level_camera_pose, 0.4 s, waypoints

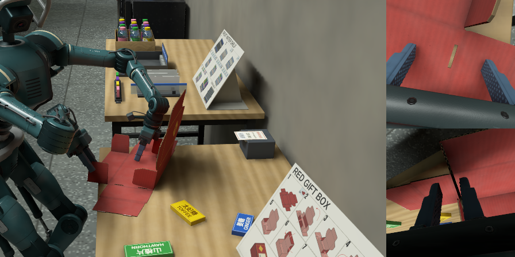R -305 839 1541, 54 84 -11, 19 0 98, 25. L -164 885 1751, -33 95 3, 11 1 99, 90. Base. Camera 1682, 2 41 91, 100 -4 0
R424710635554584489519500598025 L459721688467595503511501599090 B500500500

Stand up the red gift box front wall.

R424710635553584489519500598019 L459724688462592503511501599090 B499500500
